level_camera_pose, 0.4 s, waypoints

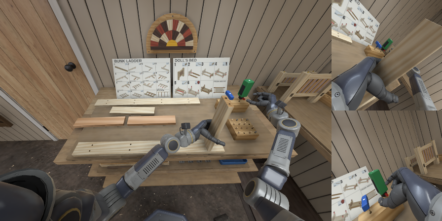R 493 417 544, -44 34 83, 75 -36 55, 28, tips 15 13 125, 15 69 126, 6 43 74, -10 40 66, -22 39 60. L 246 440 317, 96 12 -25, -26 3 -97, 93, tips 16 9 123, 21 -104 124, 4 -94 126, -12 -97 122, -27 -104 103. Base. Head 10 44. Camera 1418, 0 69 72, 100 0 0
R623604386456534583575464555028t500500500i500500500m500500500r500500500l500500500 L561610329596512475474503403093t500500500i500500500m500500500r500500500l500500500 B500500500 E500500

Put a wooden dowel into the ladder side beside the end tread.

R621608383452554569556458572010t500517500i500494500r500500501 L562610329596512475474503403096t500500501i500502501m500492500r500494499l499501501
